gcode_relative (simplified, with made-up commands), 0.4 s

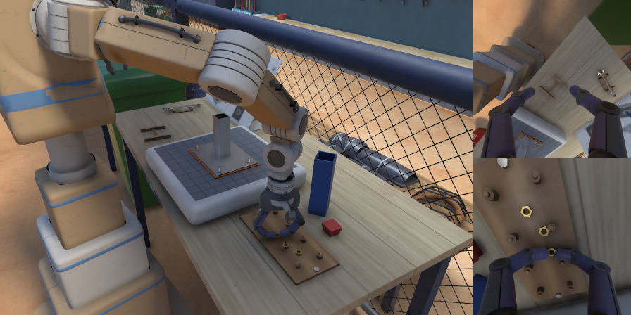R 315 -508 12, 0 0 -100, -87 50 0, 7, tips 0 -13 129, 0 11 130. L 293 310 252, 0 0 -100, 84 55 0, 57, tips 0 37 146, 0 -36 146. Base. Camera -156 -947 599, 54 68 -50, 78 -62 -1

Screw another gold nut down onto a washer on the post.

T1 G91 G1 X-0.2 Y-0.4 Z6.2 A0.0 B0.0 C0.0 S0.0
T1 M100 (index) 0.0 -0.9 -0.8
